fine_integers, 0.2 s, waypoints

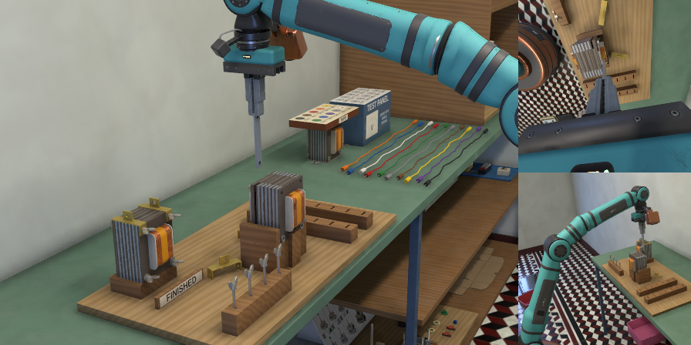R 827 161 331, 1 -4 -100, 99 15 1, 3. Base. Camera -61 1214 653, 61 -73 -31, -77 -64 -3
82703,16082,33072,20255,23564,-338,290,0,0,0

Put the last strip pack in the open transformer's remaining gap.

80031,20254,31890,20234,23524,-427,0,2,-11,2
